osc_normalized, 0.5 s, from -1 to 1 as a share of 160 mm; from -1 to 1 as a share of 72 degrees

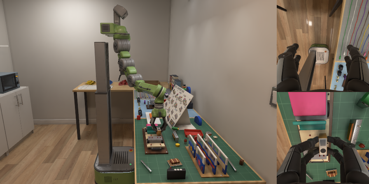R 338 -658 885, 1 -1 -100, 100 1 1, 15, tips 18 -15 145, 18 16 145, -18 16 145, -18 -15 144. L 68 547 1006, 0 0 -100, 100 1 0, 126, tips 18 74 147, 18 -74 147, -18 -74 147, -18 74 147. Base. Camera 174 -1763 1407, 3 97 -24, 100 -3 0

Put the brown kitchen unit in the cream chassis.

[-0.003, -0.013, -0.086, 0.006, -0.004, 0.000, 1.00, 0.000, 0.000, 0.000, 0.000, 0.000, 0.000, 0.000, 0.000, 0.000, 0.000, 0.000, 0.000, 0.000, 0.000, 0.000, 0.000, 0.000, 0.000, -1.00, 0.000, 0.000, 0.000, 0.000, 0.000, 0.000, 0.000, 0.000, 0.000, 0.000, 0.000, 0.000, 0.000, 0.000, 0.000]
